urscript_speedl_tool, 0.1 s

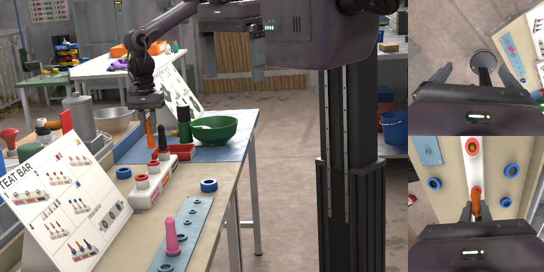R -216 440 1640, 0 100 0, -98 0 19, 19. L 37 157 913, 0 100 0, -64 0 77, 110. Base. Camera 639, -3 28 96, 100 9 0

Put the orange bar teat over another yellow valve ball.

speedl(in_tool([-0.003, 0.003, 0.050, 0.00, 0.00, 0.00]), a=5) # right
rq_move(217) # right
speedl(in_tool([0.000, 0.000, 0.000, 0.00, 0.00, 0.00]), a=5) # left
rq_move(0) # left
set_base([0.000, 0.000, 0.00])
